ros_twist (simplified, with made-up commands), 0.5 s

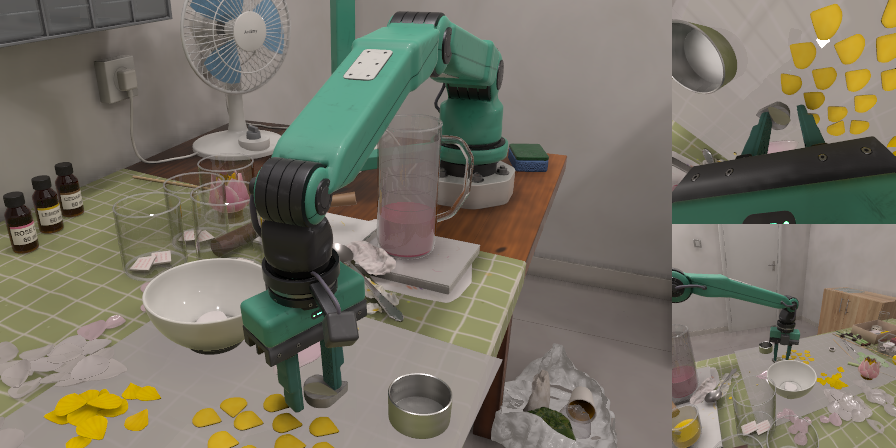R 454 -450 19, -7 7 -99, 29 -95 -9, 37. Camera 942 -598 426, -86 31 -41, 35 94 -2

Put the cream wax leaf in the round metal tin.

twist: {linear: {x: 0.000, y: 0.000, z: 0.000}, angular: {x: 0.00, y: 0.00, z: 0.00}}
gripper: {position: 0.031}
